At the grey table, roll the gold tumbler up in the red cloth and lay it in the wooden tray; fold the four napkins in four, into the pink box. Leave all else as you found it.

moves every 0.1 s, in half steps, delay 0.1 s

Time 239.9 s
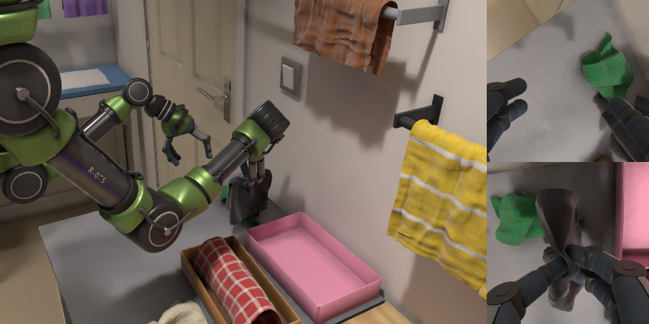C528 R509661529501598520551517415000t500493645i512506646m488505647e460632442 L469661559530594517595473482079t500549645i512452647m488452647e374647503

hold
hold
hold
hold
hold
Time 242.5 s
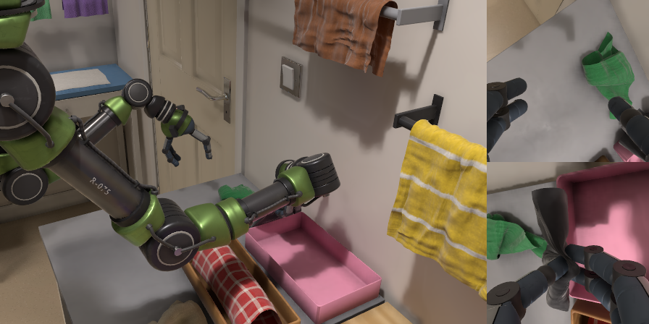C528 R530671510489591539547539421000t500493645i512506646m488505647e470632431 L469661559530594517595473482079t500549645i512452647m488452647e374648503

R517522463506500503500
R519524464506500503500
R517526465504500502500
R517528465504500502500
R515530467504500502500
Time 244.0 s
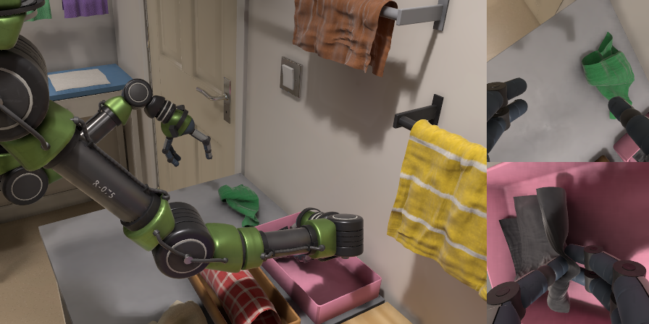C528 R540689493485588546545547424000t500493645i512506646m488505647e477630424 L469661559530594517595473482079t500549645i512452647m488452647e374648503

hold
hold
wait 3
L509496495t500508500i500492500m500491500
L519494488t500510500i500490500m500489500
L532492479i500491500m500491500
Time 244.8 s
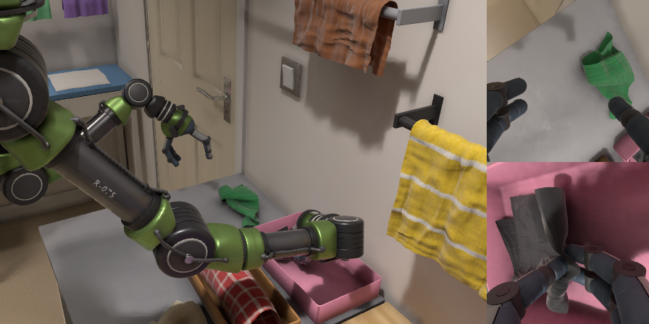C528 R540690493485588546545547424000t500493645i512506646m488505647e477630424 L469661559530594517595473482082t500550645i512451647m488451647e374648504

L543490472498500502500
L558488463498498502500
L568486458498498502500
L577484453498498502500
L577484451
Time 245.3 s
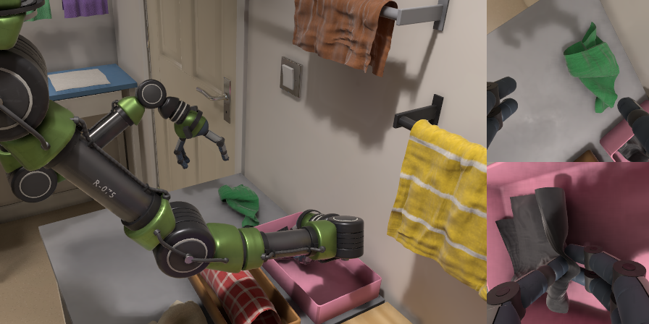C528 R540690493485588546545547424000t500493645i512506646m488505647e477630424 L480659552528594516595475483099t500559645i512442647m488442647e380647506

L577484451498500502500
L577484451498500502500
L577482453498498502500
L577484453498498502500
L577484453
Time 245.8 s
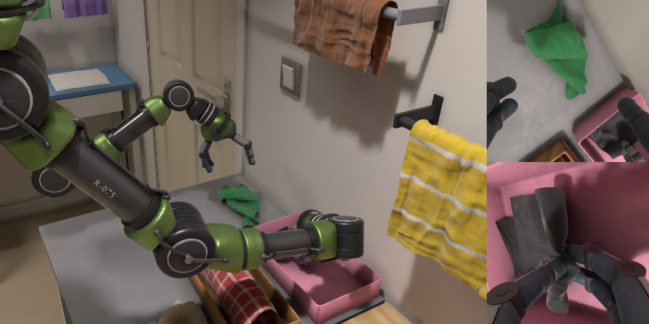C528 R540690493485588546545547424000t500493645i512506646m488505647e477630424 L498656542526595515596476484099t500559645i512442647m488442647e394645509

L575484453498500502500
L566484458
L558486463498500502500
L543490472
L530492481
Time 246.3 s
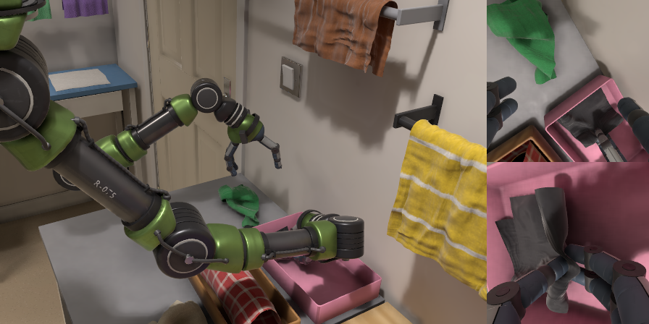C528 R540690493485588546545547424000t500493645i512506646m488505647e477630424 L514653532524596514596478485099t500559645i512442647m488442647e407640509

L515496489
hold
hold
L498498500
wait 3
L498498502
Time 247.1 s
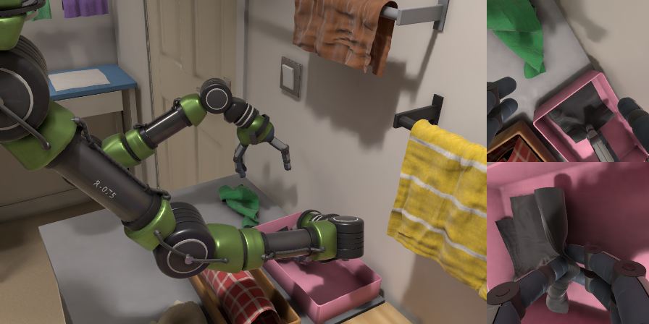C528 R540690493485588546545547424000t500493645i512506646m488505647e477630424 L519652530524596514596478485099t500559645i512442647m488442647e411638508

L498498504
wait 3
R498498498
R499500494502500500500
R501500492504500502500
R503502490506500503500
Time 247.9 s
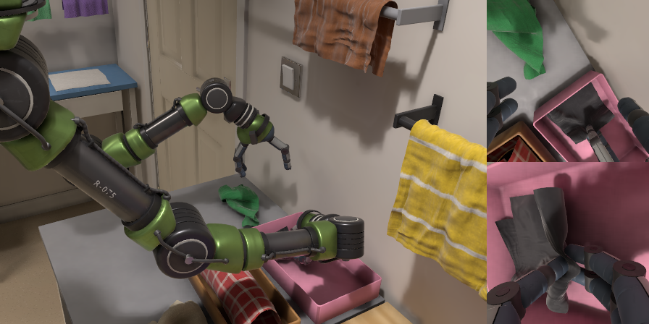C528 R540690493485588546545547424000t500493645i512506646m488505647e477630424 L519652530524596514596478485099t500559645i512442647m488442647e411638508

R505500488506500503500
R503502488506502505500
R503500490
R501502492504500502500
hold
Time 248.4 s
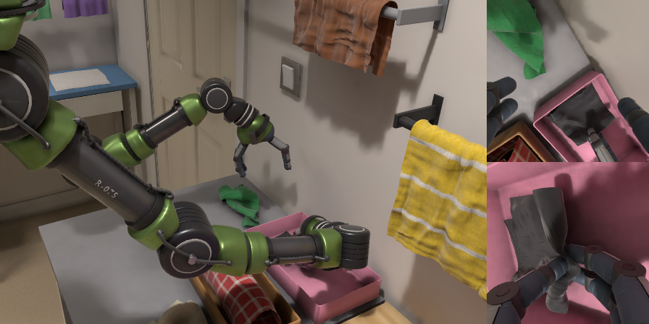C528 R542690491483585550543552426000t500493645i512506646m488505647e479628423 L519652530524596514596478485099t500559645i512442647m488442647e411638508

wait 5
R498496502
hold
hold
R498496498t500521488i500484492m500484491
R498496496502500500500t500503496i500500498m500500497
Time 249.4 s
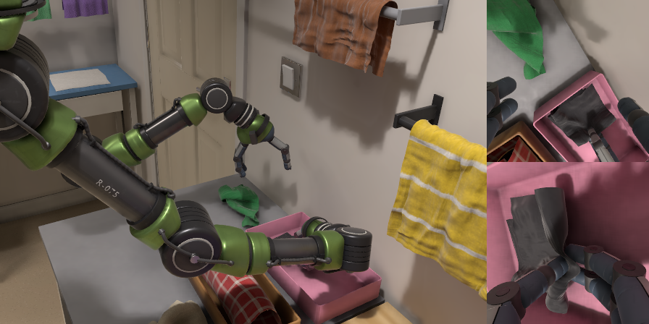C528 R542691490482585550543553427000t500493645i512506646m488505647e480628423 L519652530524596514596478485099t500559645i512442647m488442647e411638508

R501494494t500483500i500518500m500518500
R501494494t500475501i500522501m500525501
R503494494t500474502i500525501m500525501
R501494494t500486501i500514501m500514500
R501494494m500505500
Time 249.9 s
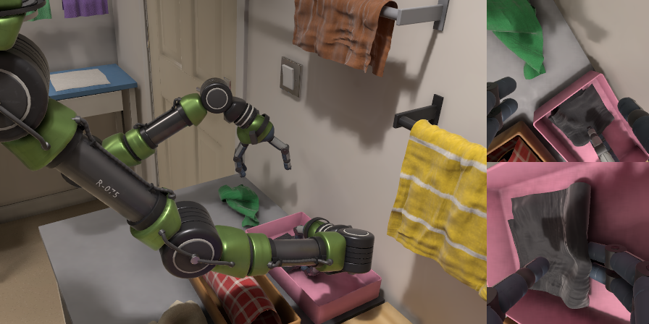C528 R543690489482584551543553427040t500470645i512527647m488528647e481628422 L519652530524596514596478485099t500559645i512442647m488442647e411638508

R501494494
R501494494
R501494494
R501494494
R501494494
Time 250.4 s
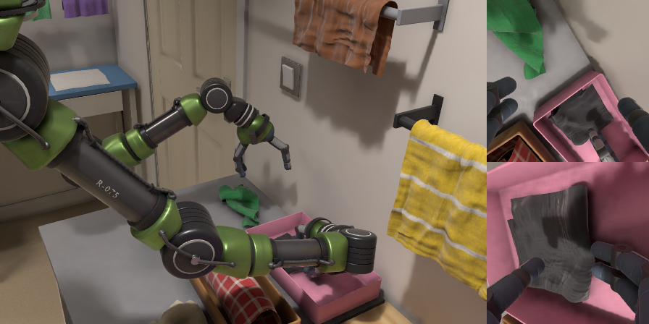C528 R543689488482584551543553427045t500468646i512531647m488531647e481628422 L519652530524596514596478485099t500559645i512442647m488442647e411638508

R501494494
R501494494
R503488492498500500500
R503480490496500498500
R505470486494500495500
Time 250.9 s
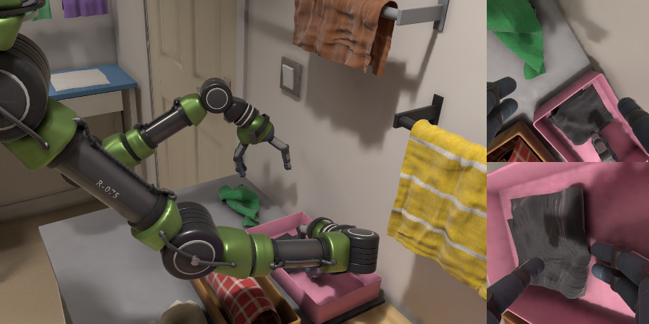C528 R544688486482584551543553427045t500468646i512531647m488531647e481628421 L519652530524596514596478485099t500559645i512442647m488442647e411638508

R506460482492500495500
R508448479490500495500
R508438475487500493500
R509432473485500491500
R507428472485500489500
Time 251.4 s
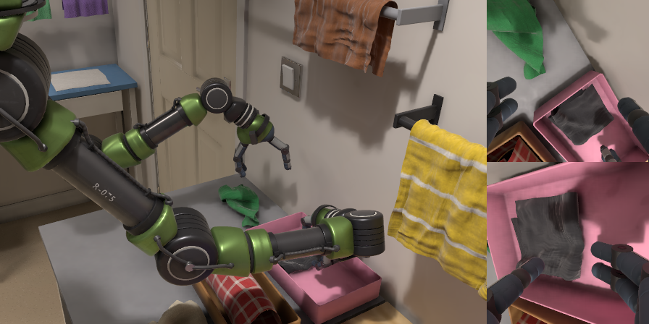C528 R547678482486589544545546423045t500468646i512531647m488531647e479629420 L519652530524596514596478485099t500559645i512442647m488442647e411638508

R503428472485500489500
R499430472483502488500
R496438474485502489500
R496446480487502489500
R495458484489500491500
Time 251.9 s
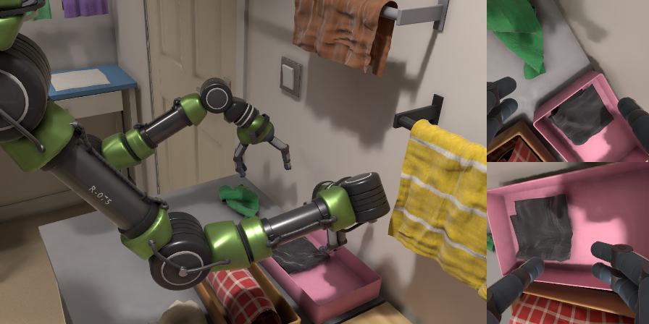C528 R548663475495594534548532418045t500468646i512531647m488531647e477631419 L519652530524596514596478485099t500559645i512442647m488442647e411638508

R495468489493500493500
R497482494494500495500
hold
hold
R496498500
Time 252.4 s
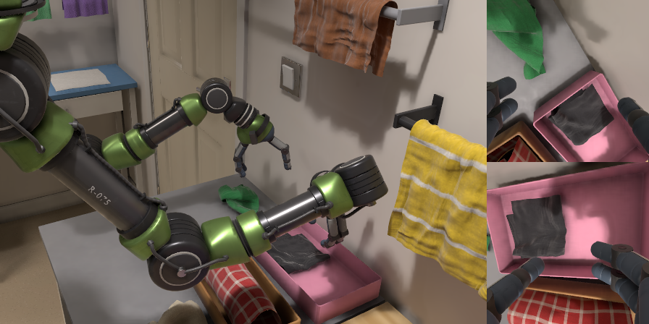C528 R547658473499596529549526417045t500468646i512531647m488531647e476632419 L519652530524596514596478485099t500559645i512442647m488442647e411638508

hold
R496498502t500504500i500496500m500496500 L496500502t500496500i500504500m500503500
R493498509t500506499i500495499m500495499 L491500507t500495500i500505500m500510500
R486498519498500500500t500503500i500497500m500497500 L482498516t500495500
R479498532496498500500t500508498i500494498m500494498 L473498530t500495500i500505500m500504500
R472498546492498499500t500499500i500500501m500500501 L462498541t500495500i500505500m500502500
R462500559490498499500i500501500m500501500 L451496554t500499500i500500499m500500499
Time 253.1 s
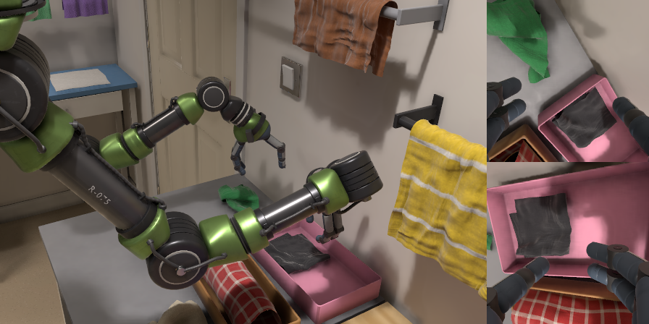C528 R545658477499596528549525416033t500475645i512525646m488525646e475632420 L516652533524596514596478485086t500553645i512448647m488451647e409639509

R455502570490498499500t500497501m500502501 L440496561t500493500i500505500m500507500
R453504574490498501500i500501500 L436494566t500498500i500502500m500501500
R451504576490498501500 L432494564t500491500i500508500m500506500
R451504576490500499500 L432494564502500502500t500501500i500501500m500498500
R449506574490500499500 L430492562502502502500
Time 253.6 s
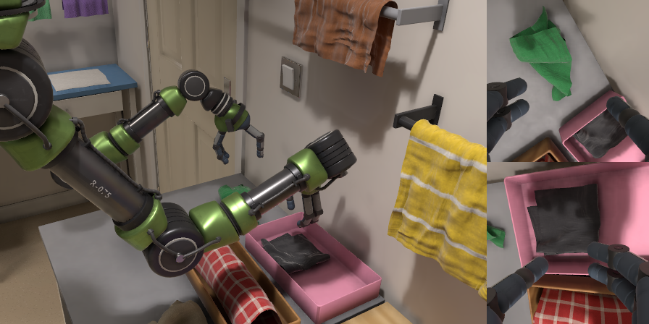C528 R536659492498598520550518415038t500472645i512527647m488527647e472632427 L503651547524596514596478485074t500546645i512454646m488455647e402641512

R449508574490500499500 L430492562
R449510572490500499500 L428490560
R449510572490500499500 L426492558i500499500
R447512571490500499500 L427490556502502500500
R447514571490500499500 L427490554
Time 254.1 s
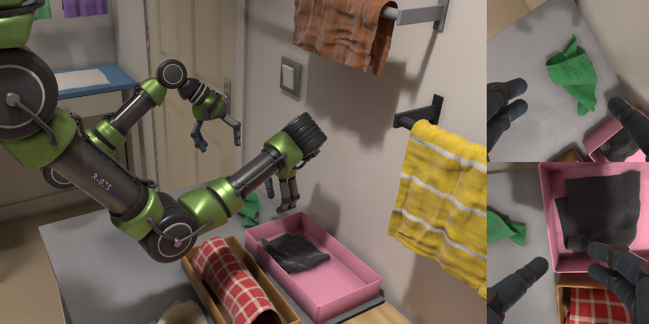C528 R525662508499599511550510414038t500472645i512527647m488527647e468632436 L487650560524596514596478484079t500549645i512453646m488453647e395643515

R445516569490502499500 L425490553502504502500
R446518567490506499500 L425488553
R446524563492508499500 L423488551500504502500
R446532561492510501500 L421486547500506502500
R451538556494510499500 L422484543502506504500
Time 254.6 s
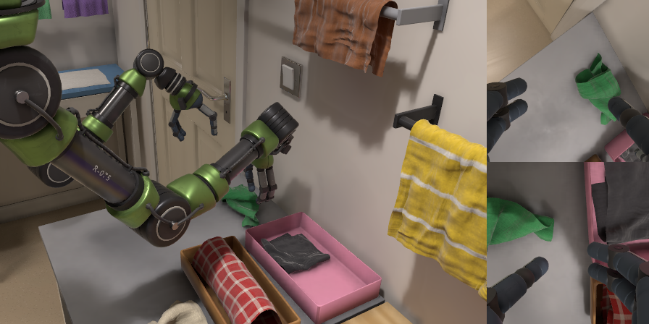C528 R513666523500600503547503412038t500472645i512527647m488527647e464630444 L470647572524596514596479481079t500549645i512452646m488453647e388644517

R462546545494508499500 L426482537502506504500
R473552530498506500500 L435484530502506504500
R484552517 L443486525502506502500
R493546507 L454488520502506502500
R498536502 L465490513
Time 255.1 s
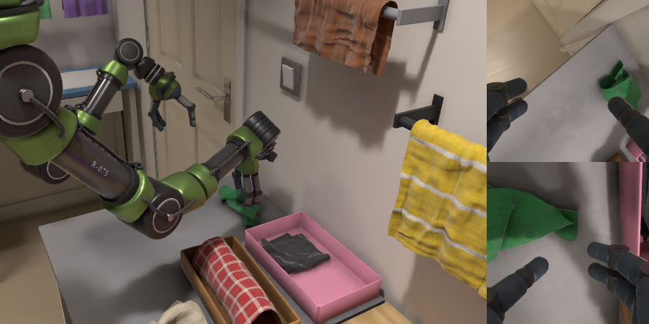C528 R506677532500600500543500410038t500472645i512527647m488527647e460629448 L456644580523596514595481476079t500549645i512452646m488453647e385645520

R498526498 L473492508500504502500
R498514498 L484494505
hold
hold
hold
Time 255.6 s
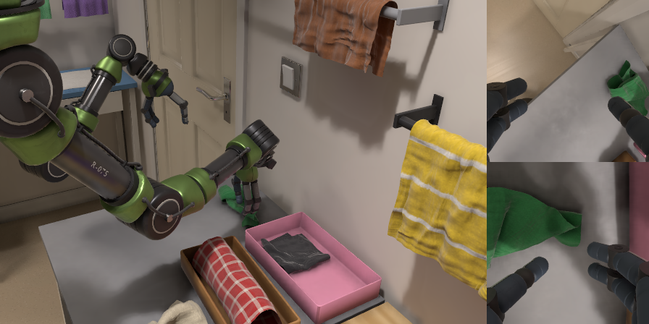C528 R506682532500600500543500410038t500472645i512527647m488527647e460630448 L451643582522597513595482474079t500549645i512452646m488453647e384644522

hold
hold
R500498496 L501498494
R501498494
L501498494
L500498496
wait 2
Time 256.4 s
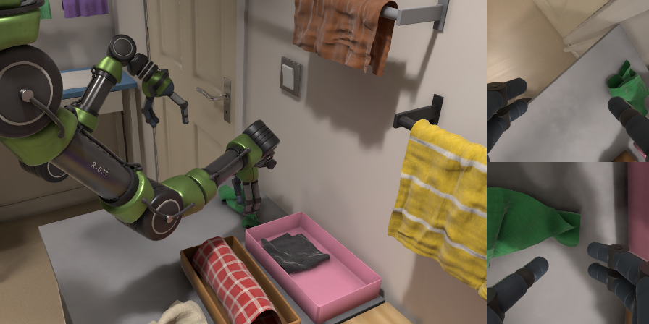C528 R506682532500600500543501410038t500472645i512527647m488527647e460630448 L451643582522597513595482474079t500549645i512452646m488453647e384644522

R500506498
R500512498
R500522498
R500528496
R502532496
R502532496
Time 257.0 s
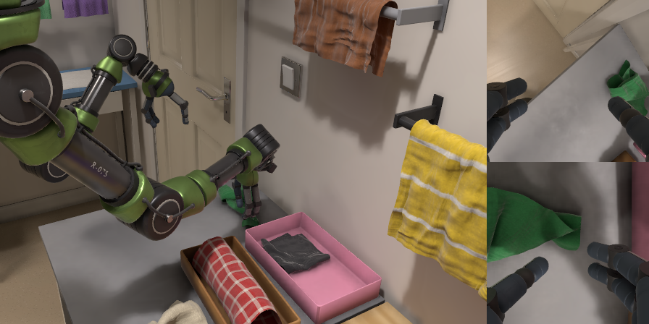C528 R506685532500600500543500410038t500472645i512527647m488527647e460630448 L451643582522597513595482474079t500549645i512452646m488453647e384644522

R502528498500500498500
R502526498
R500522498
R500518498
R500512498500500500500
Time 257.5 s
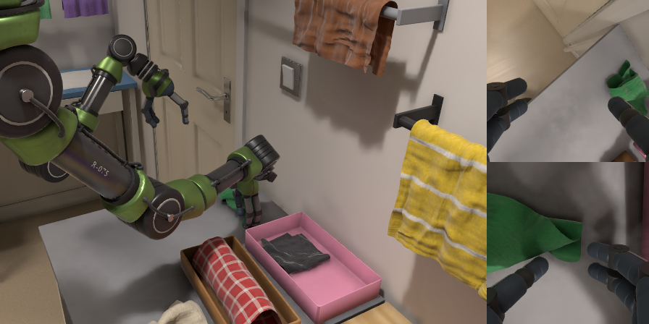C528 R507692532500600500543500410038t500472645i512527647m488527647e460629448 L451643582522597513595482474079t500549645i512452646m488453647e384644522

R500508498
R500504498
hold
hold
hold
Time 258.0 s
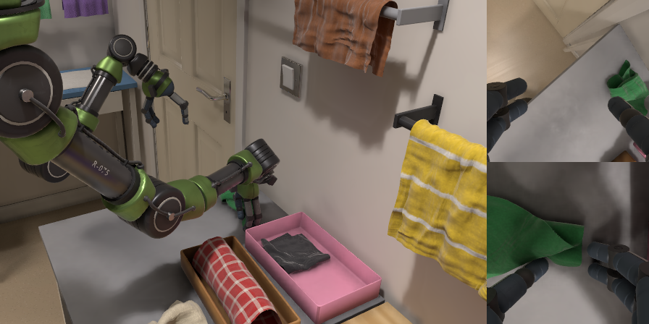C528 R507694532500600500543500410038t500472645i512527647m488527647e460629449 L451643582522597513595482474079t500549645i512452646m488453647e384644522

Rt500505500i500495500m500495500
hold
Rt500505500i500495500m500494500
Rt500505500i500495500m500494500
Rt500505500i500495500m500494500
Rt500505500i500495500m500494500
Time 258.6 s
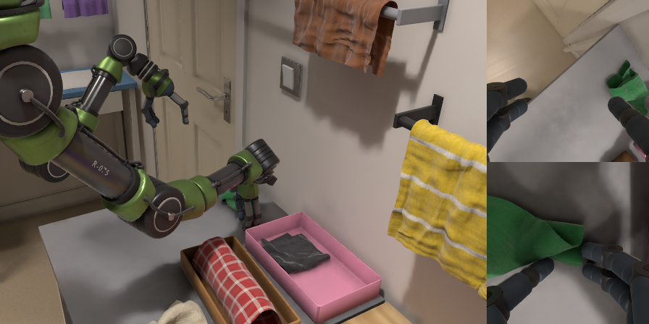C528 R507694532500600500543500410025t500479645i512521647m488520647e460629449 L451643582522597513595482474079t500549645i512452646m488453647e384644522

R500500498t500505500i500495500m500494500
R500502498t500505500i500495500m500494500
R500502498t500505500i500495500m500494500
R498502498t500505500i500495500m500494500
R498502498t500505500i500495500m500494500
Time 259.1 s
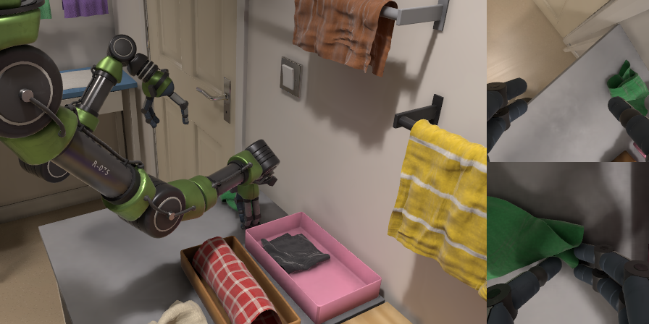C528 R507695532500600500543500410010t500486645i512514647m488512647e461629449 L451643582522597513595482474079t500549645i512452646m488453647e384644522

R498504498t500505500i500495500m500494500
Rt500505500i500495500m500494500
Rt500505500i500495500m500495500
Rt500505500i500495500m500495500
R498502496t500505500i500494500m500495500
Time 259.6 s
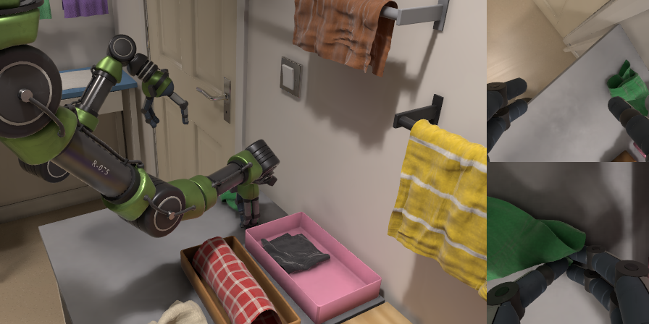C528 R507695532500600500543500410000t500492646i512508647m488505647e461629449 L451643582522597513595482474079t500549645i512452646m488453647e384644522

Rt500506500i500494500
Rt500503499i500497499m500497499
Rt500513494i500489495m500488495
Rt500523487i500481490m500480490
R498502496t500529482i500477487m500476486
Rm500477487
